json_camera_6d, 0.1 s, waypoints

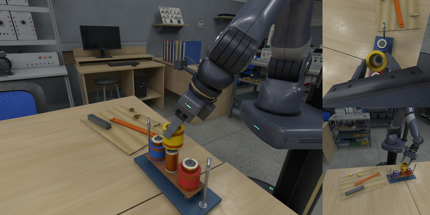R 33 52 450, -45 70 55, 48 -34 81, 56. Base. Camera 1160, 1 -92 -39
{"arm": {"position": [0.033, 0.052, 0.450], "rotation": [-0.757, -0.628, 0.183, 0.476, -0.336, 0.813], "gripper": 0.056}, "base": [0.000, 0.000, 0.000]}

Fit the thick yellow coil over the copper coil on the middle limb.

{"arm": {"position": [0.033, 0.061, 0.454], "rotation": [-0.756, -0.628, 0.183, 0.476, -0.336, 0.813], "gripper": 0.048}, "base": [0.000, 0.000, 0.000]}
